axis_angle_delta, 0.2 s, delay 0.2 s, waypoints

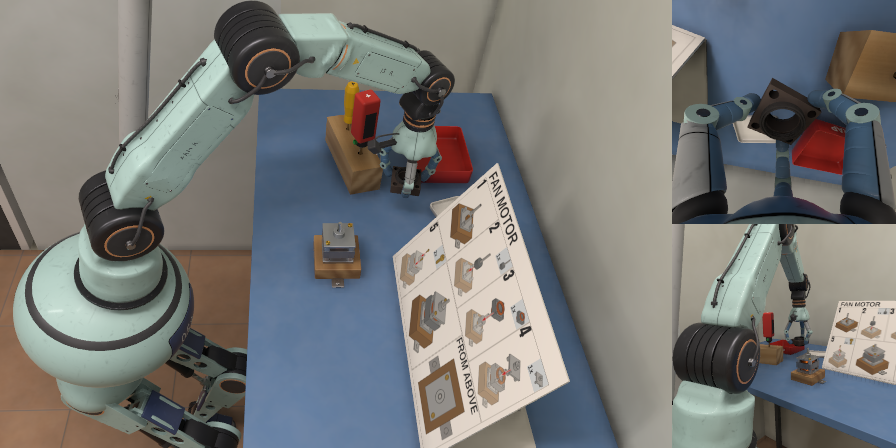R 448 282 97, 0 1 -100, -1 100 1, 62, tips 0 -38 146, 36 18 146, -34 17 146. Base. Camera 356 -683 998, -3 67 -74, 99 12 7

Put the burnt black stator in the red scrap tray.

position: 5.4 8.8 0.4; rotation: 0.03 -0.08 -1.00 9.4; gripper: 4.7; thumb: 0.0 1.0 -0.3; index: -2.2 -0.8 -0.6; middle: 2.2 -0.7 -0.7
base: 0.0 0.0 0.0
